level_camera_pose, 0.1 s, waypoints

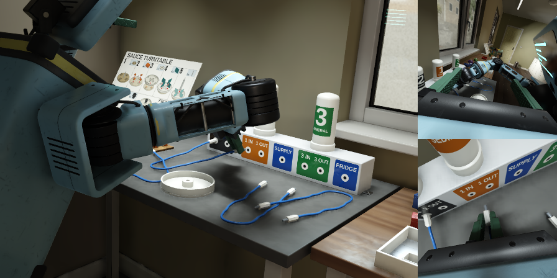R 110 402 1388, 43 83 34, 60 2 -80, 13. L -246 54 1360, 87 7 -49, -49 -3 -87, 110. Camera 467, 1 26 96, 100 -6 0
R527601597543583534560502420013 L439513590587507451451497413110

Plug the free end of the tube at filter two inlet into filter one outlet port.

R533602596539583540569502428000
